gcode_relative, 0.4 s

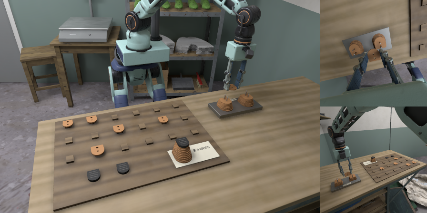R 564 271 936, 0 0 -100, 1 -100 0, 42. Base. Camera 1287 -323 1407, -78 29 -56, 33 94 2

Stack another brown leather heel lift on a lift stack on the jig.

G91 G1 X16.3 Y63.9 Z-5.0 A0.0 B0.0 C0.0 S33.9
